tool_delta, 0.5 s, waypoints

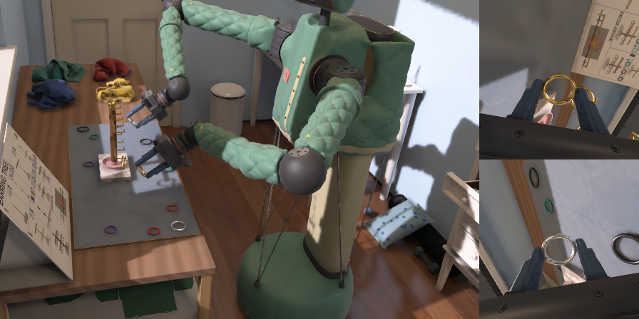R -331 878 1829, -78 58 -22, 56 81 17, 46. L -235 872 1464, -79 57 -24, -54 -82 -17, 47. Base. Camera 973, 4 49 87, 100 -8 0

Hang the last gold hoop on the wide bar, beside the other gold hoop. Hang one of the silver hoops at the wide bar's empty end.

R445477493551501501490 L437509484449498502490 B500500500
